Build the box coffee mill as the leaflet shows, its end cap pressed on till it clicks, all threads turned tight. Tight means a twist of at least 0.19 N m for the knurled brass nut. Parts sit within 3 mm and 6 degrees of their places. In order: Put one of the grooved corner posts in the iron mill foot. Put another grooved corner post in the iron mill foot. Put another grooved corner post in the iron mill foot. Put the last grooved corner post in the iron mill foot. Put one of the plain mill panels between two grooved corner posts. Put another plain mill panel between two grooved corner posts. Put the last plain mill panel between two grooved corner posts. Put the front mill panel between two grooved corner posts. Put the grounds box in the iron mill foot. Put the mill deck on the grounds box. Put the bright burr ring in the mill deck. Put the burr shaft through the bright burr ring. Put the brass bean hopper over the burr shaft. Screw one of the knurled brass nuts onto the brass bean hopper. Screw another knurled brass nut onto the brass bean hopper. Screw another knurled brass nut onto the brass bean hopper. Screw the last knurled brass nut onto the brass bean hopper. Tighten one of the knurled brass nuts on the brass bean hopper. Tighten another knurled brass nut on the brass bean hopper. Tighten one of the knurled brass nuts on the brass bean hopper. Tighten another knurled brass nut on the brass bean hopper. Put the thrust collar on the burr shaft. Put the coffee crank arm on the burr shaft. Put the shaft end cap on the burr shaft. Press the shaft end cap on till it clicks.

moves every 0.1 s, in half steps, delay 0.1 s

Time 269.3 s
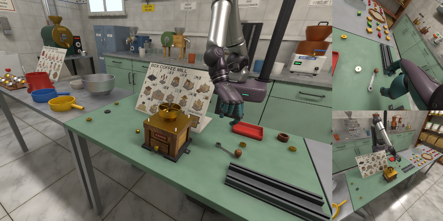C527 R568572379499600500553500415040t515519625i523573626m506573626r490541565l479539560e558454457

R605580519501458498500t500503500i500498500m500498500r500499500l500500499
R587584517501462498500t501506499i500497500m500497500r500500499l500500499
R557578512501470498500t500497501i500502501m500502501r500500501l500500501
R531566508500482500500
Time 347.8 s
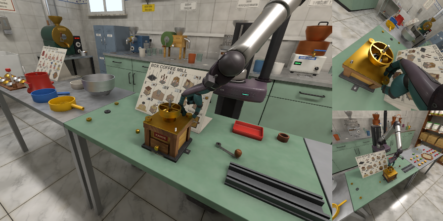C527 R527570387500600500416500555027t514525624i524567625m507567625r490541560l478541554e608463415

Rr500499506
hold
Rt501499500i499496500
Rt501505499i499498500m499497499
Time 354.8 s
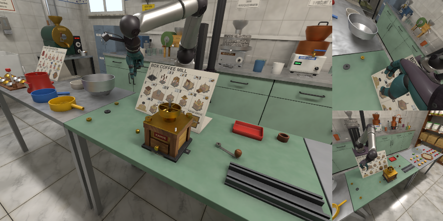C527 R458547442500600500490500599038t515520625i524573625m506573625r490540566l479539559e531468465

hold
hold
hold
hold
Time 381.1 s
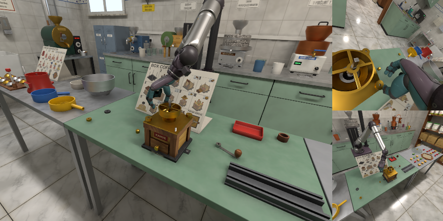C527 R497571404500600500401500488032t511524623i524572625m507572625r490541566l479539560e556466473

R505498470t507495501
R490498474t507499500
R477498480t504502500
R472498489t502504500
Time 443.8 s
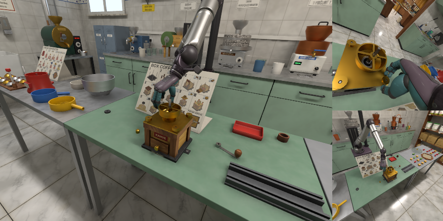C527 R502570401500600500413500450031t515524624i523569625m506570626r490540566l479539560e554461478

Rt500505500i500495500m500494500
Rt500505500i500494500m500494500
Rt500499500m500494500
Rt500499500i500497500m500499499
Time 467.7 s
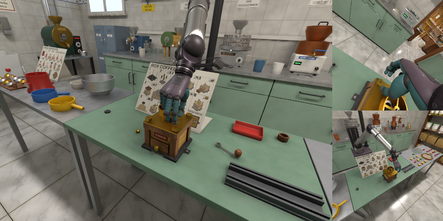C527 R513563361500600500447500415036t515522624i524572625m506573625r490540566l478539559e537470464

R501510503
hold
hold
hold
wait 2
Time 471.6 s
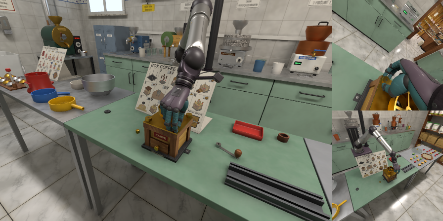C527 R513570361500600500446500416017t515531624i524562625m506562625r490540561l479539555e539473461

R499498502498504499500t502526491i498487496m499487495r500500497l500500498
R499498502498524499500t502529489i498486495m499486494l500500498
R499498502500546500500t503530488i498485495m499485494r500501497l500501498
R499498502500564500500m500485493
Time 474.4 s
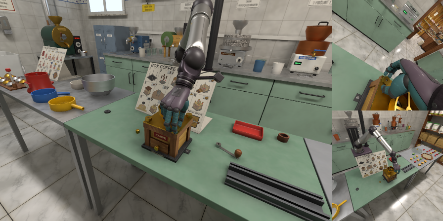C527 R513570361500600500445500416027t515526625i524567625m506568625r490540562l478539557e540473461

Rt500506500m500495500
Rt500500499i500494500m500495500
Rt500506498i499496499m500497499l501500499
Rt502518494i498491496m500492496r500501498l501501498
Rt503529489i497487494m500488493r500500497l501500497
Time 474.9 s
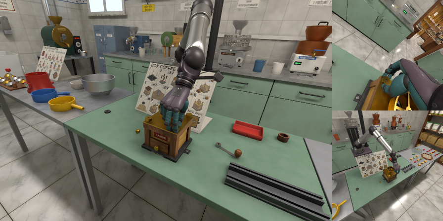C527 R513570361500600500445500416019t515529624i524562626m506563626r490540566l479539560e540473461

Rt504531487i498485494m499486493
Rt504530488r500500497l501500497
Rr500500497
Rt504528489l501500497
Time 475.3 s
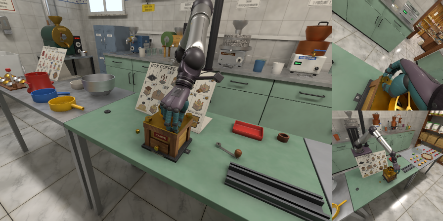C527 R513571361500600500445500416016t514531624i525561625m505563625r490540562l479539556e540473461

Rr500500497l500500498
R497498501500504500500
R497498501500524500500t505529488i496486495r500501497l500500498
R497498501500546500500
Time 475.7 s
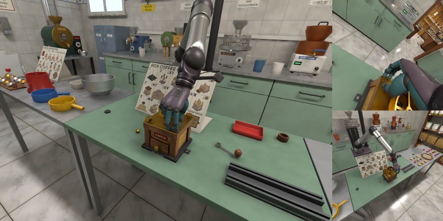C527 R513571361500600500442500418016t514531624i525560625m505563625r490540559l479539554e541474461

R499498502500562500500
R497498503499570502500r499501498l500501499
R496498505499572502500
R496498507499572502500
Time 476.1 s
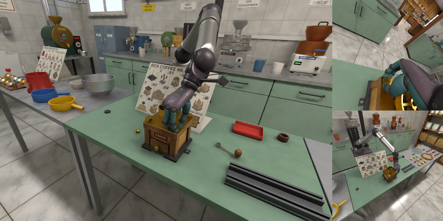C527 R513571361500600500416500446015t511532623i524559625m505564625r490541557l479540552e552482458

R496498507500572500500
R496498507502566501500t511528488i497488495m500485493r500502499l500501499
R496498507502536501500
R498498508502504501500t515528488m500484493
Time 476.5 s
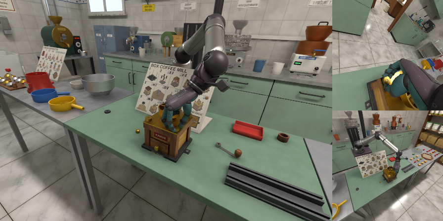C527 R513571361500600500402500480014t507532623i524559625m505564625r490543556l478541551e555491453

R498498508500490500500
Rt516528488i497487495l500501500
hold
hold
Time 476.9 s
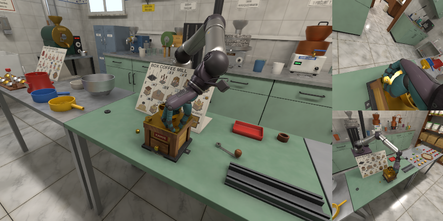C527 R513571361500600499403499476015t509532623i524560625m506564625r490543556l478542551e555489454

Rt512522492i497489496m500488495
Rt504508499i499496499m500496499
R496498505t500499500i500501500m500501500
Rt500497500i500503500m500503500
R498498506t501496500i500505500m500505500
Rt504490500i500512500m500510500r500498504l500499501
Rt505490501i499511500m500506500r500499504l501497504
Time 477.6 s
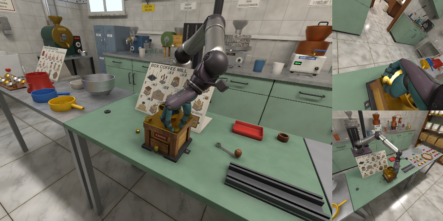C527 R513570362500600500403500476023t509528623i525564625m506568625r490543556l478542551e555489454

Rt504494501i499507500r500498507l501498506
Rr500500504l501499504
Rt501501500l500500502
Rt501501500m501500500r500500502l500500502
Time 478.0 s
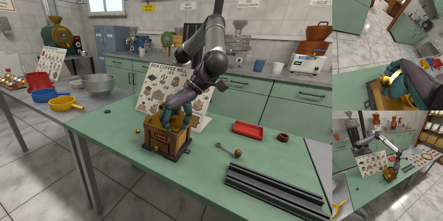C527 R513570361500600500403500476038t514521624i524573625m506573625r490541563l478540556e555489454

Rr500500502
Rt501500500r500500502
Rr500500502l501500502
hold
Rr500499501
R499494502t500501500r500499501
R499476504i500499500
R499450504
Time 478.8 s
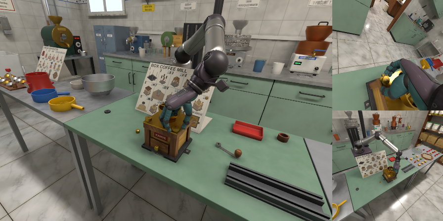C527 R513570361500600500403500476037t515521624i524573625m507573625r490540566l479539559e555489454

R496418513500498500500
R491400527500494500500
R480398555500490500500
R471412583500486500500
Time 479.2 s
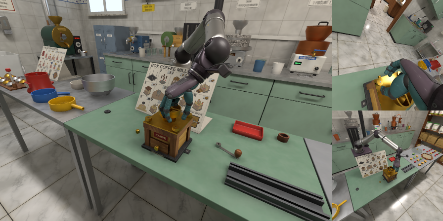C527 R512557364500600500403500474036t515522624i524572625m507573625r490540566l479539559e554479460

R463440608500484500500
R459470623500482500500
R461504628500480500500
R466530626502478501500
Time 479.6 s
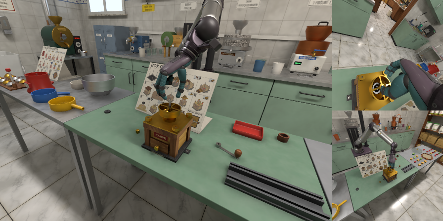C527 R506547382500600499406500465036t515522624i524572625m507573625r490540566l479539559e553462477

R477558606502478501500
R488576582503480499500
R494576551501484498500
R498562527500490500500
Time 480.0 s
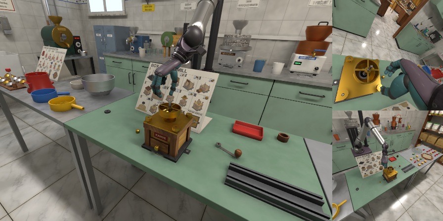C527 R502557399500600500412500453036t515522624i524572625m507573625r490540566l479539559e552457484

R499538510
hold
hold
hold
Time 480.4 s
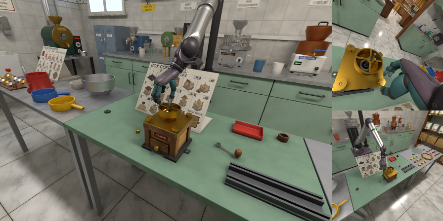C527 R502564401500600500413500450036t515522624i524572625m507573625r490540566l479539559e553459482

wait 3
R499512504t500503500i500499500m500499500
R499524504t501510498i499495499m499495499r500500498l500500499
R499534504t500504500i500498500m500498500r500500499l500499500
R499532502t501511498i499494499m500494499r500500498l500500498
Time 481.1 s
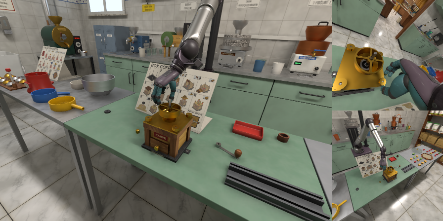C527 R502567401500600500413500450028t515527624i523570625m506570625r490540565l479539559e554460480

R499522502t499496501i500501501m500500501r500500501l500500501
hold
Rt499494501
hold
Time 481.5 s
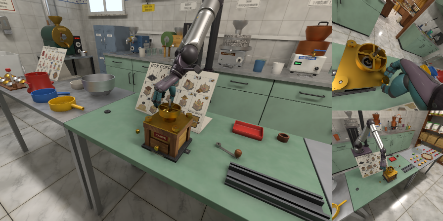C527 R502570401500600500413500450029t515525624i523570626m506569625r490540566l479539559e555462478

Rt500499500
Rt500506500i500494500m500495500
hold
R499500504i500494500m500495500
Rt500505500i500494500m500494500
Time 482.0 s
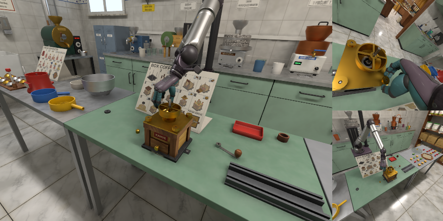C527 R502570401500600500413500450022t515528625i523565626m506565626r490540566l479539560e555462478

Rt501500500i500494500
Rt500502499i500498499m500499499
Rt501513496i499494497m500495497r500500499l500500499
Rt502526491i498489495m500490495r500500497l501500497
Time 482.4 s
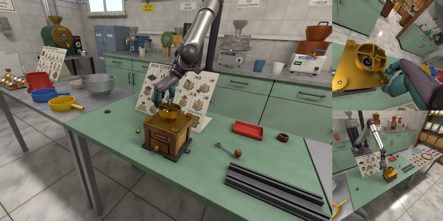C527 R502571401500600500413500450020t515528624i524563626m506563625r490540566l478539560e555462478

Rt503532487i498484494m499486493
R499498502r500500497
Rr500500497l501500498
Rt504526490i497486495m500489495l501500498
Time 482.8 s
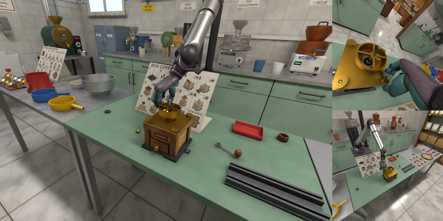C527 R502571401500600500413500450016t514531624i525562625m505562624r490540562l479539556e555462478

R497498501498504499500t504522492i497488496m500491496r500500497l500500498
R497498501500528500500t504525491i496487496m500489496r500500497l500500498
R497498501500554500500t505528489i496485495m500488495l500500498e526528477
R497498501500574500500t506529488m500487494r500501497l500501498
R497498503500580500500t507530488i497484494m500487494l500501498
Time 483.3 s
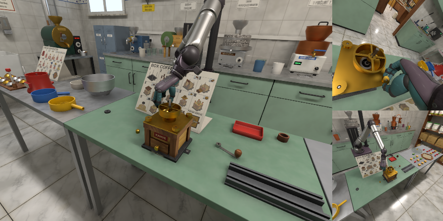C527 R502571401500600500405500467016t513531624i524562625m505562625r490540559l479539553e559466475

R499498504500582500500
R498498506500584500500t510530488i497486495r499501499l500501499
R498498506501584498500
R498498506501578498500t515529488m499485493r500501499l500501499
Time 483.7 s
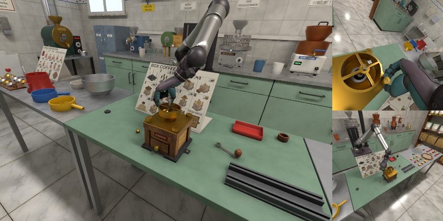C527 R502571401500600499401500516015t507532623i524560625m506563625r490541557l478541552e562474468

R500498506503544499500
R499498502500508500500t517529488i498485494m500489495r500502499
R500498500500490500500
hold
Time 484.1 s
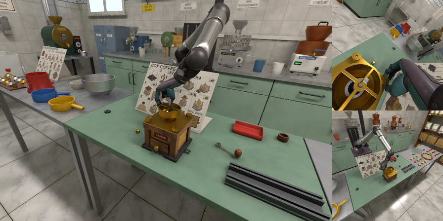C527 R502571402500600500408500538013t508532623i524561625m505559624r490543556l478542551e561477465

Rt517529488i496484493
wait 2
Rt509515495i498491497m500495498
Rt500501500i501500500m500499500
Rt500498500i501502500m500502500
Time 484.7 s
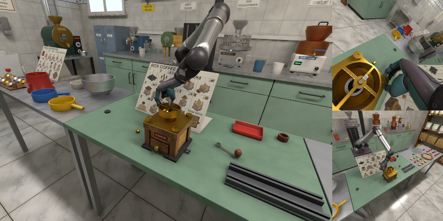C527 R502571401500600500407500536015t508531623i524562625m506560624r490543556l478542551e561477465

Rt501496500i501504500m500504500
R500498500t504490500i500511500m500511500r500499502l500499501
Rt506489500i499510500m500514500r500496503l501497503
Rt506492501m500510501r500499505l501498505
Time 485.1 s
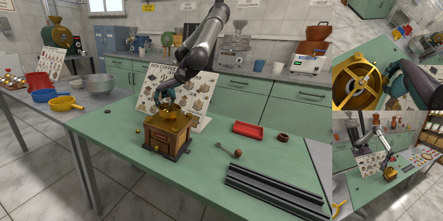C527 R502571401500600500407500536033t511523623i525571625m506570624r490542557l478540552e561477465

Rt504497501i499502500m500503501r500499503
Rt502501501r500501505
Rr500499505l500501503
Rr500499505
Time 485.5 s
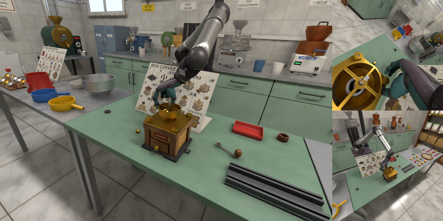C527 R502571401500600500407500536038t514520624i524573625m506573625r490541563l479539556e561477465

Rr500500502l500500502
Rr500500501l500500501
hold
R499484504l500500501
R499460504
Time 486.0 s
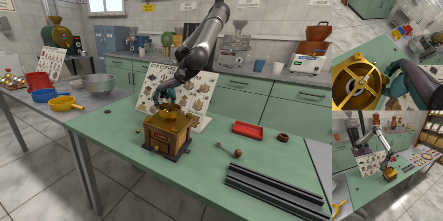C527 R502570401500600500407500536037t515521624i524573625m506573625r490540566l478540559e561477465

R499426502
R499398502l501499501
R499390502
R497404503
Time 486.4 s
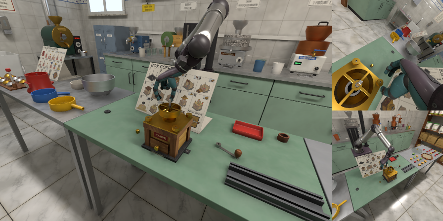C527 R502555401500600499407500536037t515521624i524573625m506573625r490540566l479539560e560470470

R499434504
R499464504
R499486502
hold
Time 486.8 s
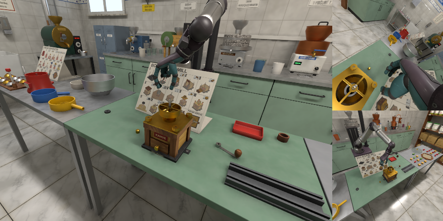C527 R502547401500600500407500536037t515521624i524573625m506573625r490540566l479539560e559468473

hold
hold
B500502500
B501509500
B503519500
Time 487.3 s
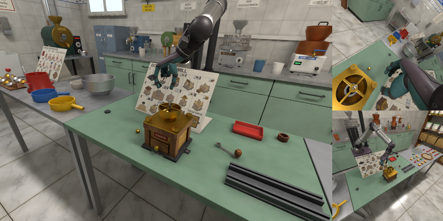C527 R502547401500600500407500536037t515521624i524573625m506573625r490540566l479539560e560468472

B505530500
B506539500
B507548501
B508554501
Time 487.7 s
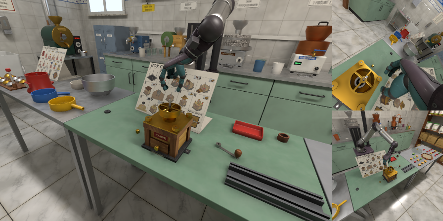C527 R513547392500600500407500536037t515521624i524573625m506573625r490540566l479539560e572468462

B509560500
B509564500
B509567500
B510567501
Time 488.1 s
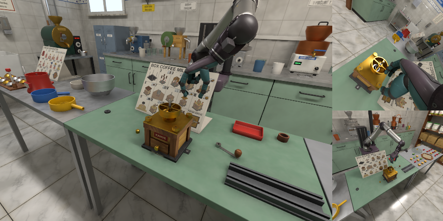C527 R533547376500600500407500536037t515521624i524573625m506573625r490540566l479539560e593468446

B510566501
B509564501
B509560500
B508554500
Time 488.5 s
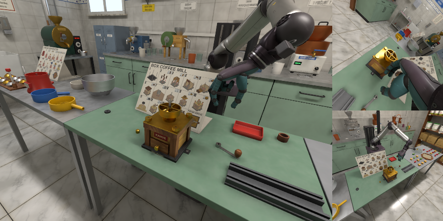C527 R555547359500600500406500535037t515521624i524573625m506573625r490540566l479539560e614468429

B507547500
B505539500
B504530500
B503521500
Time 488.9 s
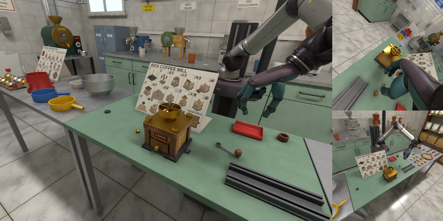C527 R570547347500600500406500535037t515521624i524573625m506573625r490540566l479539560e628467419

B502510500
hold
hold
hold
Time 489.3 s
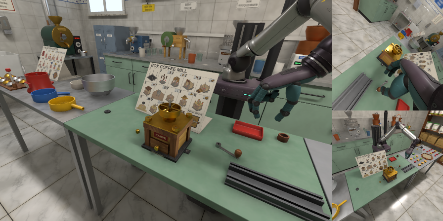C527 R573547345500600500406500535037t515521624i524573625m506573625r490540566l479539560e630467417

hold
hold
hold
hold
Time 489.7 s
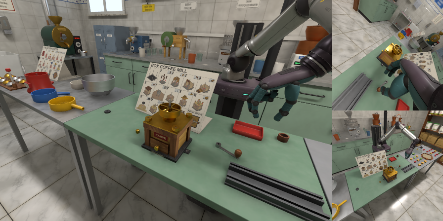C527 R573547345500600500406500535037t515521624i524573625m506573625r490540566l479539560e630468417

R482500517500502500500m500499500
R464500535500504500500
R437504560500508500500
R419506575500510500500
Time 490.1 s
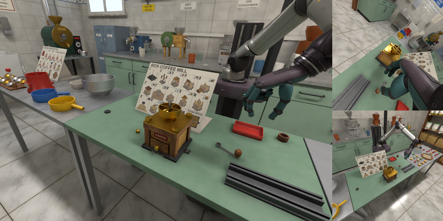C527 R568547349500600500407500537037t515521624i524573625m506572625r490540566l479539560e629466418

R405510587500512500500
R399510592500512500500
R398512596500512500500
R398514596500514500500
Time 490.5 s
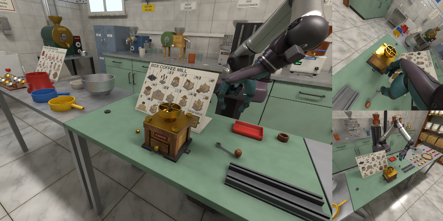C527 R551549365500600500410500544037t515521624i524573625m506572625r490540566l479539560e623461422

R398520596500514500500
R399526592499514502500
R408540584499512502500
R422552574499510502500
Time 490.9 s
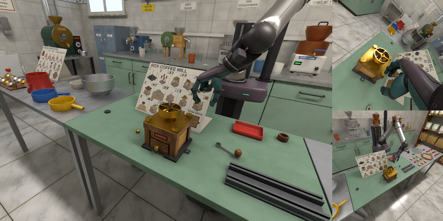C527 R534554380500600500414500551037t515521624i524573625m506572625r490540566l479539560e617460421

R448558551500508500500
R472554529
R491536510
R499518504
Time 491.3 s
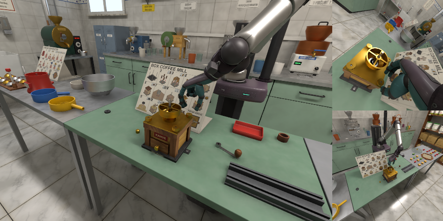C527 R527563387500600500416500554037t515521624i524573625m506572625r490540566l479539560e613463416

hold
hold
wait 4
R499512502t501503500i500499500m500499500
R499524502500502500500t501510498i499495499m500495499r500500498l500501498
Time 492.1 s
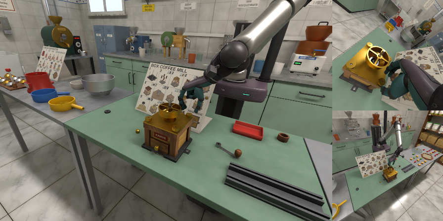C527 R527564387500600500416500554037t515521624i524573625m506572625r490540566l479539560e613464415

R499534502t501504500i500498500m500498500r499500500l500500499
R497532501t501511498i499495499m500495499r500500498l500500498
R499522504t499496501i500500501m500501501r500500501l500500501
R499510504500500500500
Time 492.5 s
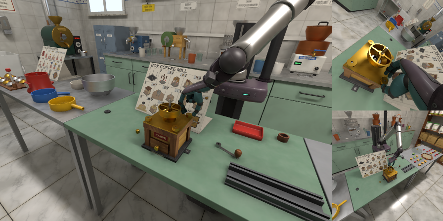C527 R527570386500600500416500555025t516529624i523569625m506568625r490540565l479539558e613467412

Rt499494501
R499500502t500497500m500501500
Rt500499500
Rt500506500i500494500m500494500
Rt500506500m500495500
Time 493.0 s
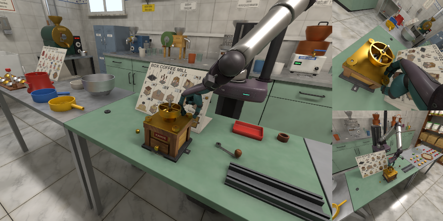C527 R527570386500600500416500555032t515523624i523570626m506570625r490540566l479539560e613467412

Ri500493500m500494500
Rt500505500i500493500m500494500
Rt500499500i500496500m500494500
Rt500501499i500497499m500499499
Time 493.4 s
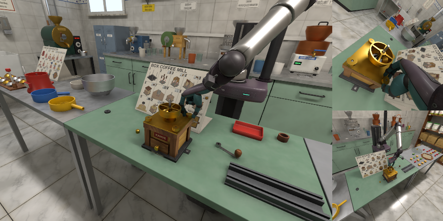C527 R527570386500600500416500555020t515528625i524563626m506563626r490540566l479539560e613467412

Rt501513496i499493497m500495497r500500499l500500499
Rt503525491i498488495m500490494r500500497l500500497
Rt504532488i497484494m499486493l501500497
Rt504530488r500500497
